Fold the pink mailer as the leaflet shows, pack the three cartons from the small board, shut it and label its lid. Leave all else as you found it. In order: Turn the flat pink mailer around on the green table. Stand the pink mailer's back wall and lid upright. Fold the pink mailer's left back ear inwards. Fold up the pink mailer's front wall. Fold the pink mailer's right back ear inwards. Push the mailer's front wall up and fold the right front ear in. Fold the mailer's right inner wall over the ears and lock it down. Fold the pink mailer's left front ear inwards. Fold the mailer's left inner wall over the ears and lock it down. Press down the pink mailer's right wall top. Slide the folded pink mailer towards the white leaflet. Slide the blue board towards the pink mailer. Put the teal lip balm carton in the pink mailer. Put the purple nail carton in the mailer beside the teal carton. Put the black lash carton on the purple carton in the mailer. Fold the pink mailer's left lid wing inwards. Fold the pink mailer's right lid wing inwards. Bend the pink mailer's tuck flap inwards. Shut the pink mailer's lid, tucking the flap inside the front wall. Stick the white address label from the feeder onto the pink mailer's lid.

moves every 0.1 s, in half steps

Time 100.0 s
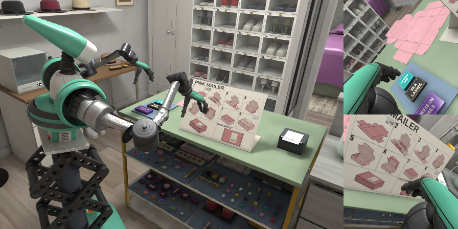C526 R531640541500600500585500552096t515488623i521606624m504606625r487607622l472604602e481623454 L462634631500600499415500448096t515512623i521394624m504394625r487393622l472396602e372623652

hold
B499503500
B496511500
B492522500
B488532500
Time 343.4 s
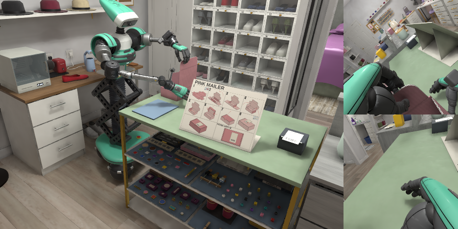C526 R535670677548565559578501437096t515488623i521606624m504606625r487607622l472604602e408626662 L523620693524595480431531565011t515466624i521438625m504441625r488442622l473437609e500602801

R515502537 Lt500498500i500504500m500505500r500506500l500504500
R509502522 Lt499497500i500504500m500505500r500505500l500504500
Lt499496500i500504500m500505500r500505500l500504500
L497500499500498500500i500504500m500505500l500504500
L497500499499498498500t500500501i500504500r500501500l500504500
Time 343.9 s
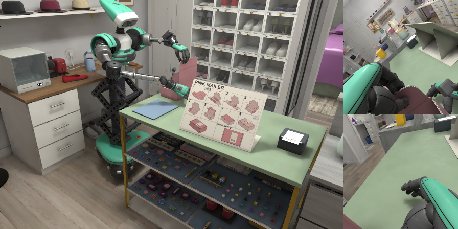C526 R537671681548565559578500437096t515488623i521606624m504606625r487607622l472604602e411626663 L523620693524595481430531565002t514463625i521444625m504447626r487448623l473443609e500602801

L494502506491500487500t500501500i500504500m500500499r500500499l500504500e506502520
L488504511481500476500i500504500m500500499
L483506516475500470500t501491497i500502499m500503499r500502499
L483508516475500470500t503477492i499508496m501507498r500503499l500501500
L483508516475500470500t504465484i499514493m501510496r501504498l501502499
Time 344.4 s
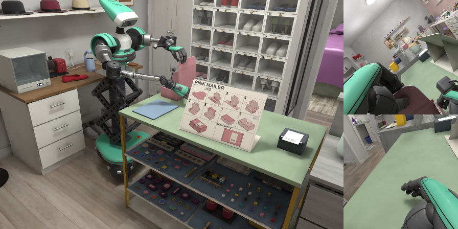C526 R537671681548565559578500437096t515488623i521606624m504606625r487607622l472604602e411626663 L520620695544583465440556558000t515462624i521447625m504449626r487448622l472444610e502606808

L483510516475498470500t505463481i499517491m501510494r501505498l501503499
L483514516475498470500i499517492m500511494l501504499
L482516514474498468500t504466482e501534520
L485518515472498469500m501511494r501506497e499536519
Rt500497499 L489522513472498469500e496540514
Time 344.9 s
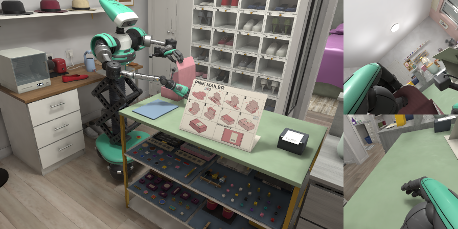C526 R537671681548565559578500437096t515490624i521606624m504606625r487607622l472604602e411626663 L516622698563559449459581543000t514461624i518447625m502449625r487448622l471444610e503615814

L490524512473498471500e494540510
R499500503500498500500 L491530509473498471500e493542504
Rt499495498 L493534508473498471500
L497538506474498468500
Rt499493497 L504542500475500470500t505468483i502518491m502512493l501504499
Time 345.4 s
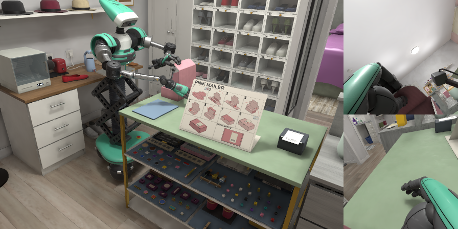C526 R536670681548565560578500437096t515491623i521606624m504606625r487607622l472604602e411626663 L513627700575527440484596523000t514460624i518447625m502448625r488448621l472446609e501624816

Rt499494498 L512548493473500471500
L524550485475500475500e483532464
Rt500497499 L529546478480500479500
R500500500t500498499 L525530482489500488500r500503499
Rt500499499
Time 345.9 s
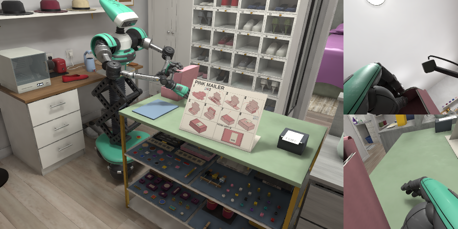C526 R537671681547565560578501437096t516490623i521606624m504606625r487607622l472604602e411626663 L518635696577503437502600507000t514460624i518448624m501449625r487450621l473449608e497631809

Rt500499500
Rt500499500
Rt501500500
Rt501501500 Li501516493m504512494
hold
hold
